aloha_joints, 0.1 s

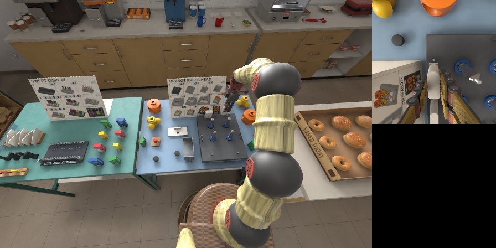R joints 5 30 27 75 1 48 -105, 694 -53 145, 1 1 -100, -99 -16 -1, 21. Torso joints 256. Base. Camera 50 195 933, 53 3 -85, 6 -100 0
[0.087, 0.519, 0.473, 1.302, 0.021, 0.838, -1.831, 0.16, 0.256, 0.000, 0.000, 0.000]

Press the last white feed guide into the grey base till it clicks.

[0.099, 0.541, 0.481, 1.293, 0.006, 0.814, -1.800, 0.09, 0.256, 0.000, 0.000, 0.000]
